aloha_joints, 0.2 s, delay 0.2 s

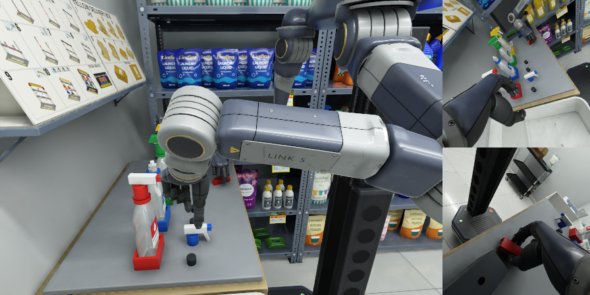R joints 70 24 -64 64 51 -98 -129, 335 -284 41, 0 0 -100, -40 92 -1, 24, tips 15 27 125, 24 65 126, 7 66 125, -10 40 66, -21 39 59. L joints 79 63 -84 92 97 -82 -67, 416 294 282, 0 0 -100, -24 97 0, 38, tips 15 -20 124, 23 -73 125, 6 -73 125, -10 -41 66, -21 -39 60. Torso joints 825. Base. Camera 384 679 563, -5 -93 -36, -100 5 -1
[1.378, 1.095, -1.457, 1.602, 1.687, -1.423, -1.164, 0.40, 0.015, -0.020, 0.124, 0.023, -0.073, 0.125, 0.006, -0.073, 0.125, -0.010, -0.041, 0.066, -0.021, -0.039, 0.060, 1.218, 0.412, -1.121, 1.110, 0.889, -1.712, -2.245, 0.25, 0.015, 0.027, 0.125, 0.024, 0.065, 0.126, 0.007, 0.066, 0.125, -0.010, 0.040, 0.066, -0.021, 0.039, 0.059, 0.825, 0.000, 0.000, 0.000]

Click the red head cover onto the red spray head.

[1.377, 1.096, -1.457, 1.602, 1.687, -1.423, -1.164, 0.39, 0.016, -0.021, 0.124, 0.023, -0.073, 0.125, 0.006, -0.073, 0.125, -0.010, -0.041, 0.067, -0.021, -0.039, 0.060, 1.216, 0.413, -1.120, 1.106, 0.889, -1.709, -2.247, 0.07, 0.016, 0.038, 0.122, 0.023, 0.056, 0.124, 0.006, 0.061, 0.124, -0.010, 0.040, 0.063, -0.021, 0.039, 0.057, 0.825, 0.000, 0.000, 0.000]
